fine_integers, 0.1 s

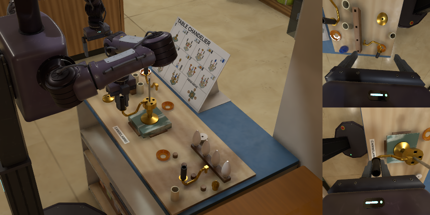R 348 0 967, 1 -1 -100, 100 1 1, 24. L 410 365 1008, 0 0 -100, -100 0 0, 110. Base. Camera -199 -1228 2022, 40 67 -62, 86 -50 1
34827,-9,96670,22059,22247,-10,2389,40999,36520,100826,22215,-22192,66,11000,0,0,0

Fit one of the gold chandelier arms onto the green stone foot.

34835,-83,96610,22038,22267,5,4098,40993,36523,100824,22216,-22194,66,11000,-4,9,-3
